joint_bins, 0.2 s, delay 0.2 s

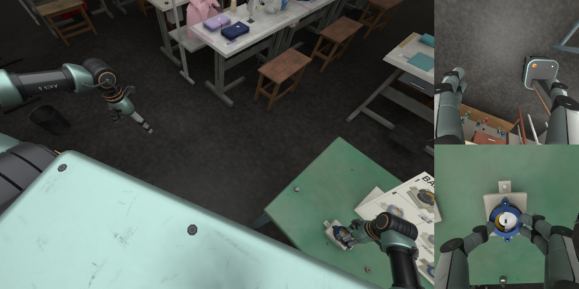R joints -5 29 78 30 -74 -159, 368 -438 864, 0 0 -100, -89 46 0, 38, tips 0 -27 145, 12 28 146, -12 28 146. L joints -24 88 107 -99 67 -71, 378 493 1110, 0 0 -100, 0 -100 0, 126, tips 0 75 145, 12 -74 147, -12 -74 147. Torso joints 944. Base. Camera 115 26 1689, 46 19 -87, 39 -92 0

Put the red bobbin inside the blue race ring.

128 128 128 128 128 128 100 128 128 128 128 128 128 128 128 128 126 130 128 129 126 128 255 128 128 128 128 128 128 128 128 128 128 128 128 128
